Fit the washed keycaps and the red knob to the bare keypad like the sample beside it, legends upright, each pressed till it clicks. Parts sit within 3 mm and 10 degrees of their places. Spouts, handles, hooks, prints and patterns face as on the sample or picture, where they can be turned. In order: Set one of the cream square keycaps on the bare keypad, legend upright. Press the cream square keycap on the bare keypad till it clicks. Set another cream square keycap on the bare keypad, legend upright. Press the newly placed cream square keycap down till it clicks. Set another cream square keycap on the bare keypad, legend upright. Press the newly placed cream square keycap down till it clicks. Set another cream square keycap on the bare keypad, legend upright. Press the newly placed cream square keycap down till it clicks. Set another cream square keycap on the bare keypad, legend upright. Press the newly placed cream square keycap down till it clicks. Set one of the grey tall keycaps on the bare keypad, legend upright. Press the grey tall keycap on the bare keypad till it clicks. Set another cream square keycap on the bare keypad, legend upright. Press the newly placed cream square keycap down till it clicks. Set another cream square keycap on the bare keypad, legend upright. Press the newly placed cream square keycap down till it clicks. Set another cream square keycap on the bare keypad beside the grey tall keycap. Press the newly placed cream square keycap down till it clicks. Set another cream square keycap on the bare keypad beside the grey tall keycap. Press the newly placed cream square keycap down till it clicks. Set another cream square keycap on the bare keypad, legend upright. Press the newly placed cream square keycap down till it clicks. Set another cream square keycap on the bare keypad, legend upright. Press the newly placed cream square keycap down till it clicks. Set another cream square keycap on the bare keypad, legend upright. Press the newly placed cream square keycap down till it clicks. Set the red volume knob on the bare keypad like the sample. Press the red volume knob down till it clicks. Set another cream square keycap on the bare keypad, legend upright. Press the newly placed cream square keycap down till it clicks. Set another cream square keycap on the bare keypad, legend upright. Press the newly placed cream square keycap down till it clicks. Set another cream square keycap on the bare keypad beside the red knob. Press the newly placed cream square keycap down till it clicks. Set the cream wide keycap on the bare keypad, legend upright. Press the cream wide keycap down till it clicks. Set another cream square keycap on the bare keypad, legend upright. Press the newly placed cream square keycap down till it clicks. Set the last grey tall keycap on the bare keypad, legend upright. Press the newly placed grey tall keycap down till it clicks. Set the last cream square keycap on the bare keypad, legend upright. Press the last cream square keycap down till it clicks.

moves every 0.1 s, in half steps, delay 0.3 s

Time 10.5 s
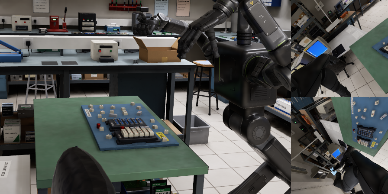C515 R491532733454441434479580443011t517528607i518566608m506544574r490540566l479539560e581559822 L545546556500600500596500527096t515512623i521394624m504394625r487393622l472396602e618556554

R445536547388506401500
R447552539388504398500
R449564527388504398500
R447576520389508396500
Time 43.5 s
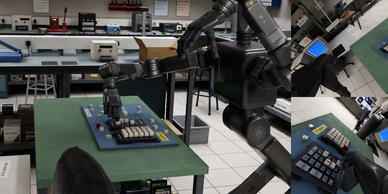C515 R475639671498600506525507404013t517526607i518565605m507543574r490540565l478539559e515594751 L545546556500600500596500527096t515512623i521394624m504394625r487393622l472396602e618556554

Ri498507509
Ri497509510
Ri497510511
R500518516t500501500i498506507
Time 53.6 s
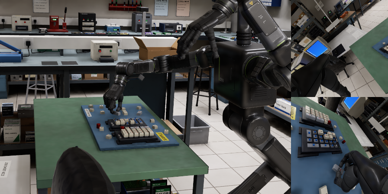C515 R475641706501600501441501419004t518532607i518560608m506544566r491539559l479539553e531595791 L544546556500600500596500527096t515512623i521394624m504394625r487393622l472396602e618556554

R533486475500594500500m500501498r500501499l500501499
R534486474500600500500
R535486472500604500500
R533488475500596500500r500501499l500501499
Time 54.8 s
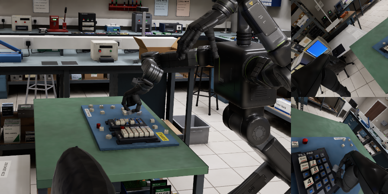C515 R493635692499600500434499575005t518532607i518560608m506545563r490543556l478542551e512580751 L544547556500600500596500527096t515512623i521394624m504394625r487393622l472396602e618556554

R512504492500534500500e501478466
R507506498500516500500e500492484
hold
hold
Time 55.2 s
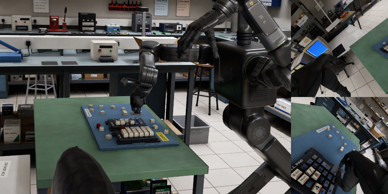C515 R497636689500600500471499596005t518532607i518560608m506545563r490543556l478542551e511571739 L544547556500600500596500527096t515512623i521394624m504394625r487393622l472396602e618556554

hold
R501512501499500499500t500504498i501494497e500494494
R501522501499502499500t500501499i500498499e501490490
R501518501t500499500i500501500e501492490
Rt500498500i500502500
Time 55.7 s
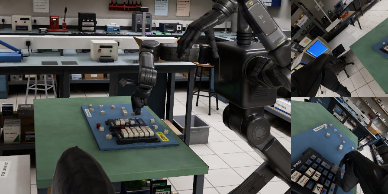C515 R498636688500600500473500596005t518532607i518560608m506545563r490543556l478542551e512571738 L544547556500600500596500527096t515512623i521394624m504394625r487393622l472396602e618556554

Rt500497500i500503500
R501494501t500497500i500503500e501484496
R504482496497500500500t500495500i499506500m500499505r500499502l500499501e502466491
R508470488494500500500t500497500m500499506r500498506l501498505e505454488
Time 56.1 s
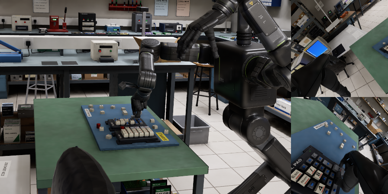C515 R498640688500600500474500597007t518531606i518561608m506545563r490543556l478542551e512570737 L544547556500600500596500527096t515512623i521394624m504394625r487393622l472396602e618556554

R514478478491500498500m500500506r500498504l500498504e505464486
R515494471490500496500m500500506r501497504l501498506e503484484
R511508478491500498500m500500506r500499505e501502487
R504510493i500500499l501500504e500506494
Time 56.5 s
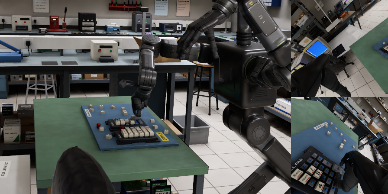C515 R499636686500600497474503597014t518527606i517567608m506544567r490541559l478540553e512562735 L544546556500600500596500527096t515512623i521394624m504394625r487393622l472396602e618556554

R501518501l500500502e500508497
R502526504499500499500r500500502
R501530501i500500501r500500501
R501536501
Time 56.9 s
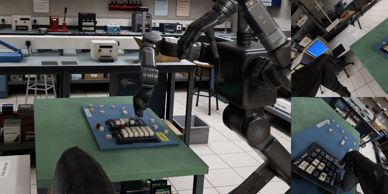C515 R500638682502600493474507596014t518527606i517568608m506543574r490540565l479539559e512563734 L544547556500600500596500527096t515512623i521394624m504394625r487393622l472396602e618556554

R501534499497498497500i499502505
Ri499503507
Ri498504509
Ri498505510
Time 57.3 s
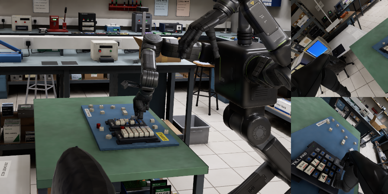C515 R500640683500600493475506596013t518527606i518565602m506544574r490540566l478539559e512564734 L545546556500600500596500527096t515512623i521394624m504394625r487393622l472396602e618556554

Ri498506511
R499514499t500501500i499502507
R495486503t500503499i499503504e501484511
R472476523498494496500t500506498i500500501m500500497r500501498l501501498e504458522
R437480556501488499500t500507498i500496499r500500497e504458544
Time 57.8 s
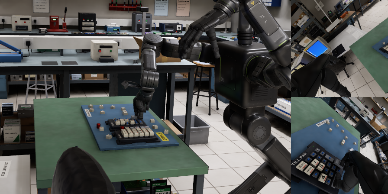C515 R500640683500600494474506596013t518527606i518565604m506544574r490540566l478539559e512564734 L545546556500600500596500527096t515512623i521394624m504394625r487393622l472396602e618556554

R413492580503484500500t500499501i500499501m500500501r500500501l500500501
R403502591504482501500m500500502r500500502
R398508594503482503500r500500502
R399512593504482504500m500500501
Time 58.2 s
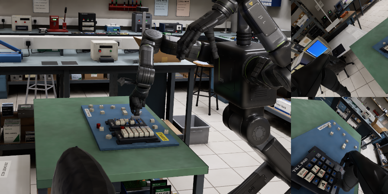C515 R492637689502600494469506595006t518533605i518564606m506544571r490540564l479540558e513558741 L544547555500600500596500527096t515512623i521394624m504394625r487393622l472396602e618556554

R403514588504482504500
R411516582504484504500
R429516565504486504500
R453514544
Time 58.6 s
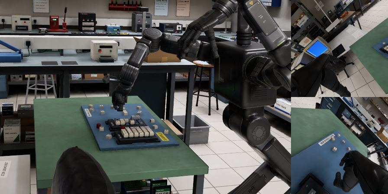C515 R471639708502600497457503590011t518529607i517566608m506543574r490540566l478539560e513560753 L544546556500600500596500527096t515512623i521394624m504394625r487393622l472396602e618556554

R474516523501496501500
R492524509
R499522501
R501512501
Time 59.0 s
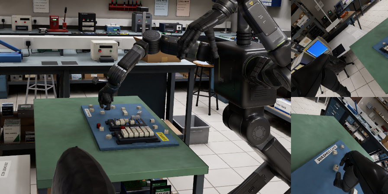C515 R458642720501600500450501587011t518528607i517566608m506543574r490540566l478539560e513563757 L544546556500600500596500527096t515512623i521394624m504394625r487393622l472396602e619556554

R501502501
hold
hold
Rt500505500i501495500
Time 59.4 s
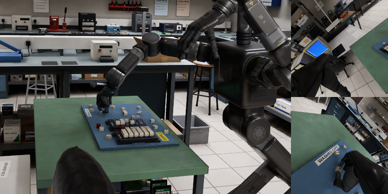C515 R457646720500600500450500586011t518528607i517566608m506543574r490540566l478539560e513565756 L544547556500600500596500527096t515512623i521394624m504394625r487393622l472396602e619556554

hold
Ri501495500
Ri500495500
Rt500498500i500499500
Rt500499498i500497498m500500499r500500499l501500499
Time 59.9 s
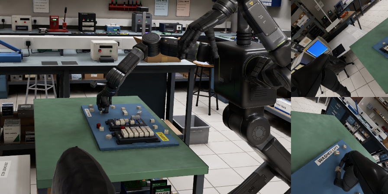C515 R457646720500600500450500586005t518532607i518562608m506543574r490540566l478539560e513565756 L544547556500600500596500527096t515512623i521394624m504394625r487393622l472396602e619556554

Rt501503497i501496497m500500497r500500497l501500497
Ri501495497
R501496501500498500500m500500497r500500497
R503492500t500505498i501493497m500500497r500500497l501501497
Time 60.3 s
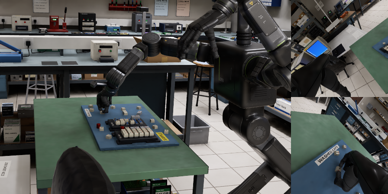C515 R457646720500600500450500586005t517531606i518560608m506543574r490540565l479539559e513565756 L544547556500600500596500527096t515512623i521394624m504394625r487393622l472396602e618556554

R508484491500488500500m500500497
R520476472500472500500m500500497r500500497e505474507
R531470450500454500500t499506497m500500497r500501497l500500498e506468508
R540470431499438501500e506466505
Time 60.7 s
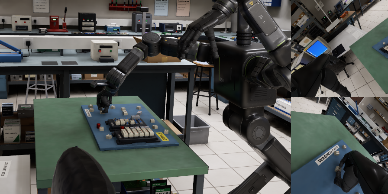C515 R457645720500600500448500586004t519532606i518560607m506543570r490540562l479540556e513564757 L544547556500600500596500527096t515512623i521394624m504394625r487393622l472396602e618556554

R548472419499426501500m500500497r500501497l500500498
R550476416500422500500
R549478415500422500500
R549482415499422499500m500501498r500501499l500501499e504480498
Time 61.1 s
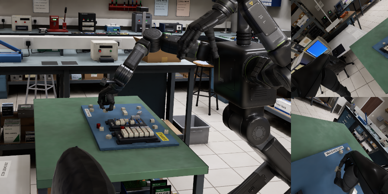C515 R464640708500600500422500562004t518532607i518560608m506543566r490541559l479540553e514558758 L544547556500600500596500527096t515512623i521394624m504394625r487393622l472396602e618556554

R549486418499422499500
R546488424499428499500
R537498440499442501500m500501499r499501499l500501499
R523506459499462501500
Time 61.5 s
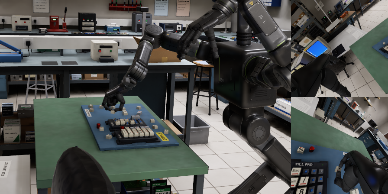C515 R474636690500600500401500511005t518532607i518560608m506544564r490541557l479541552e515554758 L544546556500600500596500527096t515512623i521394624m504394625r487393622l472396602e619556554

R514508478499480499500
R507504493499492499500
hold
hold
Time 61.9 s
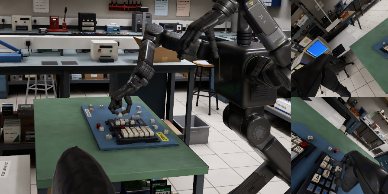C515 R480636679500600501403500475005t518532607i518560608m506545562r490542556l478542551e515555757 L544547556500600500596500527096t515512623i521394624m504394625r487393622l472396602e619556554

R499512504t500504497i501495498e498504496
R499522504500504500500t500502499i500498499e497506492
R500518503t500499500i500501500
R500506503t500498500i500501500
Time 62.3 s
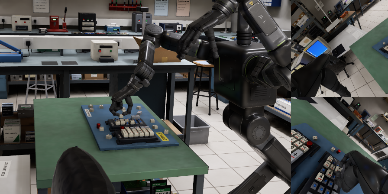C515 R481636678500600500404500473005t518532607i518560608m506545562r490542556l478542551e515555757 L544547556500600500596500527096t515512623i521394624m504394625r487393622l472396602e619556554

Rt500497500i500502500
R502496504t500497500i500503500
R507482504499500499500t500495500i499507500m500499504r500498502l500499501
R515470508500500497500m500499506r500498506l501498505
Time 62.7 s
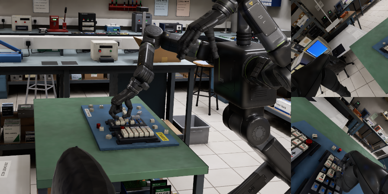C515 R480640679500600500403500475007t518531607i518561608m506545562r490542556l478542551e514556756 L544547556500600500596500527096t515512623i521394624m504394625r487393622l472396602e618556554

R526478513502500491500t500498500i499504500r500500505l500499504
R534494516502500489500m500500506r500500504l501498504
R526506513502500491500m500500506r500500502l501499504
R510510506r500500502l501499504
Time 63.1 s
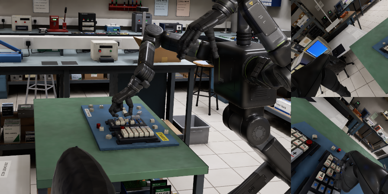C515 R482636679502600500403502475015t518526606i517567608m506544567r490540559l478540554e515554758 L544547556500600500596500527096t515512623i521394624m504394625r487393622l472396602e618556554

R503520503m500500503r500500502
R501528501500500497500r500500502
R501534501r500500502l500500501e495512490
R504542504501500496500r500500502
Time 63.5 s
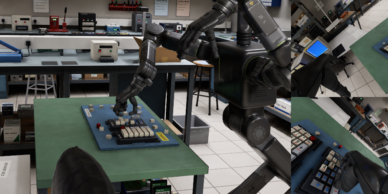C515 R487638681506600502403507475015t518526606i517568608m506544573r490541563l479539558e515555759 L544547556500600500596500527096t515512623i521394624m504394625r487393622l472396602e618556554

R506540502i499503505
Ri498505507
Ri498507509
Ri498508510
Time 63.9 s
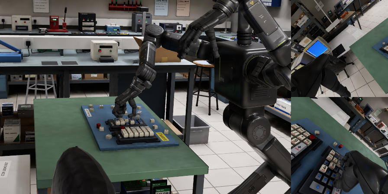C515 R485640681505600500403505476013t518526606i519564602m506544574r490541565l479539560e515556758 L545546556500600500596500527096t515512623i521394624m504394625r487393622l472396602e619556554

Ri497509511
R510518506t500501500i498506508
R508486512505502491500t500504499i499503505m500500499r500500499l500500499
R498474538504512493500t500506498i500499502m500500497r500500497l501500497
R481478579501526499500t500507498i501495499e519484554
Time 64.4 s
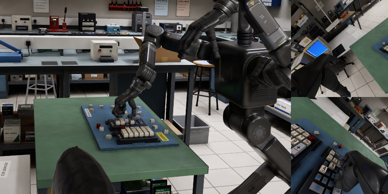C515 R485640681505600500403504476012t518526606i518563603m506544574r490541566l479539560e515556759 L545546556500600500596500527096t515512623i521394624m504394625r487393622l472396602e619556554

R471490611500538503500t500499501i500500501m500500502r500500501l500500501e523494568
R469500625502544504500m500500502l500500502e524506569
R468504624500544506500m500500503e526526576
R466508622500544506500i500501500m500500501r500500501e529532573 Le503500500
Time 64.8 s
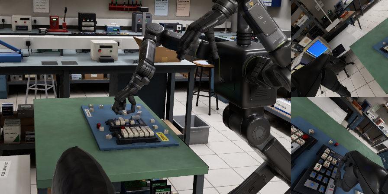C515 R483636691507600500401507488006t518532605i518563606m506544571r490541563l479539557e518554768 L544547556500600500596500527096t515512623i521394624m504394625r487393622l472396602e618556554

R466512622502546504500t500499500e530528566
R466510622502546504500e530524556
R469516619503544503500e529536552
R470512610502540504500e525530541
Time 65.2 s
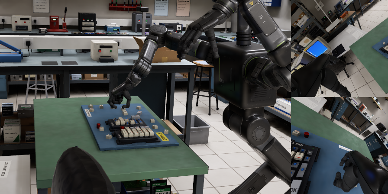C515 R476638716503600499402504519011t518529607i518566608m506544574r490541565l479539559e524558783 L544546556500600500596500527096t515512623i521394624m504394625r487393622l472396602e618556554

R477514589502532504500e519516527
R485514559503520503500e509510514
R492516530501512501500e503506505
R498526511
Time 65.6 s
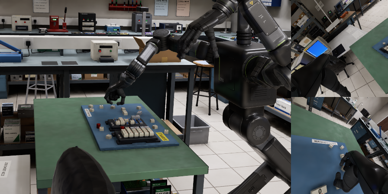C515 R469641742500600499413501550012t518528606i518566608m506544574r490541566l479539559e530564793 L544546556500600500596500527096t515512623i521394624m504394625r487393622l472396602e619556554

R500522503
hold
hold
hold
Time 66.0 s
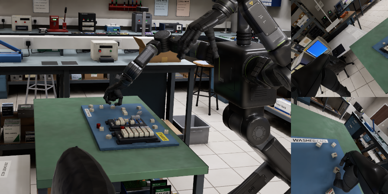C515 R468645745500600500416500554012t518528606i518566608m506544574r490541566l479539559e529566793 L544546556500600500596500527096t515512623i521394624m504394625r487393622l472396602e619556554

hold
hold
R501498499
hold
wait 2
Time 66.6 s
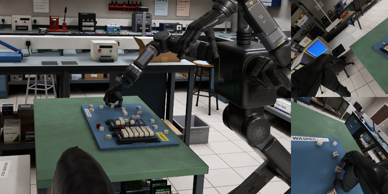C515 R468646745500600500416500554012t518528606i518566608m506544574r490541566l479539559e529566793 L544546556500600500596500527096t515512623i521394624m504394625r487393622l472396602e619556554

Rt500505500i500495500
hold
Ri500495500
Ri501495500
Ri501495500
Rt500498499i500498499
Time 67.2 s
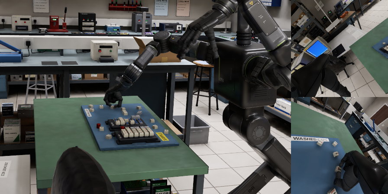C515 R468646745500600500416500554006t518532606i518562608m506544574r490541566l479539559e529566793 L544546556500600500596500527096t515512623i521394624m504394625r487393622l472396602e619556554

R500500500t500501498i500497497m500500498r500500498l500500499
Rt501505497i501496496m500500497r500500497l501500497
R500496500m500500497
R503492500500498500500t500506498i501494498m500500497r500500497l501501497
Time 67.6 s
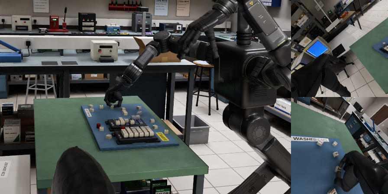C515 R468646745500600500416500554005t518531606i518560608m506544574r490541566l479539559e529566792 L544546556500600500596500527096t515512623i521394624m504394625r487393622l472396602e619556554

R506488490500488500500m500500497r500500497l501501497
R514482472500474500500i501493498m500500497
R521478452499454501500i501493497m500500497r500500497l500500498
R529478435499438501500
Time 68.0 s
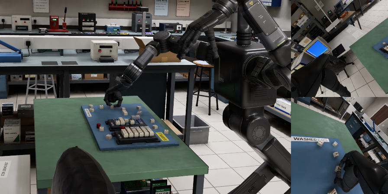C515 R468645744500600500414500551005t518532606i518560608m506544570r490541561l479540555e529565793 L544547556500600500596500527096t515512623i521394624m504394625r487393622l472396602e619556554

R532480424500428500500t501506497m500500497r500501497l500500498e507488507
R535482419500422500500e506484505
R536484417500420500500m500500497l500501498e500486497
R536486417499420499500e497488495
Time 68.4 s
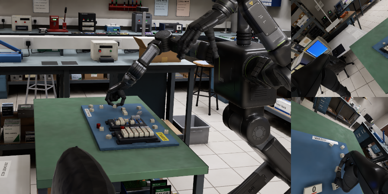C515 R472641734500600500402500521005t518532607i518560608m507544567r490540559l479540553e531564795 L544546556500600500596500527096t515512623i521394624m504394625r487393622l472396602e619556554

R536486417499422499500t500506497m500501498r500501499l500501499e494492492
R536486417499422499500e489498488
R536488417500420500500
R535490419499420501500
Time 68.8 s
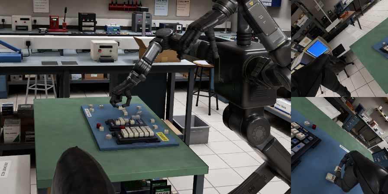C515 R480638717500600500406500466005t518532607i518560608m507544564r490541557l478541551e531561794 L544547556500600500596500527096t515512623i521394624m504394625r487393622l472396602e618556554

R533488417497420500500
R533488417499420499500
R533488417500422500500
R536490417499420501500
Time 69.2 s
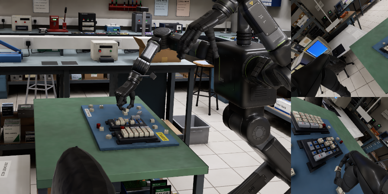C515 R487636700500600500439500421005t518532607i518560608m506545563r490542556l478541551e526559787 L544547556500600500596500527096t515512623i521394624m504394625r487393622l472396602e619556554

R535492421499424501500
R532496427499428499500
R525504445499442499500
R518512465497462500500
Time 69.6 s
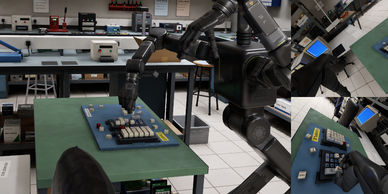C515 R494634682500600500490500401005t518532607i518560608m506545563r490542556l478541551e519564774 L544547556500600500596500527096t515512623i521394624m504394625r487393622l472396602e619556554

R510510485499480501500
R505504497
Re498492493
hold
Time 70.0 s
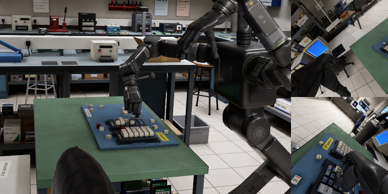C515 R498636672500600500525500403005t518532607i518560608m506545563r490542556l478541551e515570765 L544547556500600500596500527096t515512623i521394624m504394625r487393622l472396602e619556554

hold
R499512501t500505497i501495497r500501499l500501500
R499522501500498500500t500502499i500498499r500501500l500501500
R500520503t500499500i500501500r500499500l500499500
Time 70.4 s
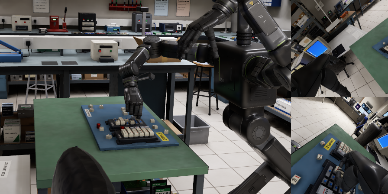C515 R498636671500600500527500404005t518532607i518560608m506545563r490542556l478541551e515569765 L544547556500600500596500527096t515512623i521394624m504394625r487393622l472396602e619556554

Rt500498500r500499500l500499500
Rt500497500i500503500
R500494503t500497500i500503500
R498482509501500501500t499494500i499507499m500499504r500500503l501499502
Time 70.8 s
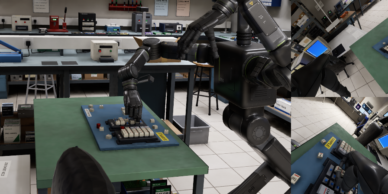C515 R498640671500600500528500404006t518532606i518561608m506545563r490542556l478541551e514572764 L544547556500600500596500527096t515512623i521394624m504394625r487393622l472396602e619556554

R495470514504500501500t499497500m500500506r500499504l501499505
R492478527509502502500m500500506r499501505
R489494533511502502500i500501500m500500506r500499505
R490506526509500502500m500499505r500499505l500500502
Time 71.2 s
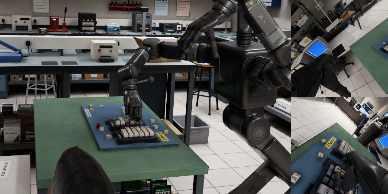C515 R498638672500600501528501404013t518527606i518565608m506544565r491541558l478540552e515570765 L544547556500600500596500527096t515512623i521394624m504394625r487393622l472396602e619556554

R497512513m500499504l500500502
R502520504
R501528501501500501500r500500501l500500502
R501534501r500500501e498506493
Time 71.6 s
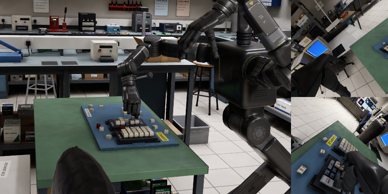C515 R495637677498600507527507404014t517526606i517568608m506544573r490540564l479540556e515569766 L544547556500600500596500527096t515512623i521394624m504394625r487393622l472396602e619556554

R503540505504500501500i499502503e496510489
R501538508i499504505e497514492
R501536511i498506508l501499501e498512496
Ri498508510
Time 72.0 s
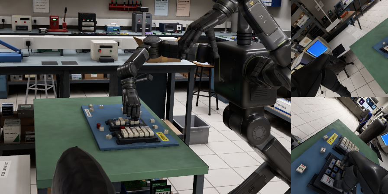C515 R496640676497600506527506404012t517526606i518564602m507543574r490540566l478540559e515570765 L545546556500600500596500527096t515512623i521394624m504394625r487393622l472396602e619556554

Ri497510511
Ri497511512
R500518516t500501500i498507508
R496488520506502500500t500504499i499503505m500500499r500500499l500501499
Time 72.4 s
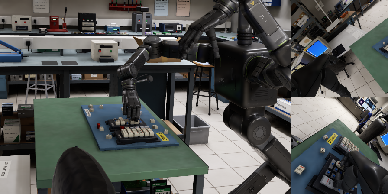C515 R496640676497600505527506404011t517527606i519562601m507543574r490540566l479539560e515570765 L545546556500600500596500527096t515512623i521394624m504394625r487393622l472396602e619556554

R478476537506510500500t501506498i500499502m500500497r500500497l500500497
R453478560501522501500t501506498i501494499e515480540
R435486579499530501500t500498501i500500501m500500502r500500501l500500501
R428494594497536500500l500500502
